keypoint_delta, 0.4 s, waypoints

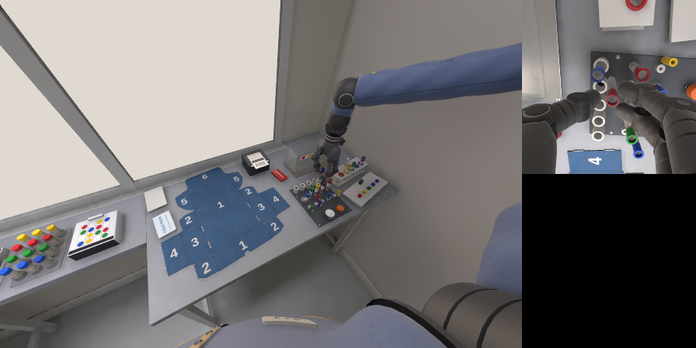R 275 564 579, 0 100 1, 45 1 -89, 18, tips 0 -21 177, 15 20 178, -15 20 178. Base. Camera 668, 0 71 71, 100 0 0

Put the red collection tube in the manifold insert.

R501502501501500492495500504t500506499i500496500m500496500 B500500500
